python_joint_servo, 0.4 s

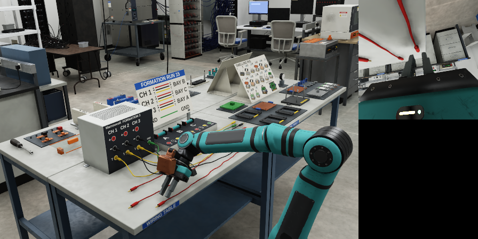R joints 6 -21 128 50 78 -103, 444 130 41, 8 74 -67, -99 11 0, 20. Camera -305 1071 795, 54 -77 -35, -83 -56 -5
arm.servo_j([0.096, -0.368, 2.241, 0.866, 1.361, -1.793])
arm.gripper.move(0.020)

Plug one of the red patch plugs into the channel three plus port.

arm.servo_j([0.052, -0.357, 2.281, 0.886, 1.292, -1.802])
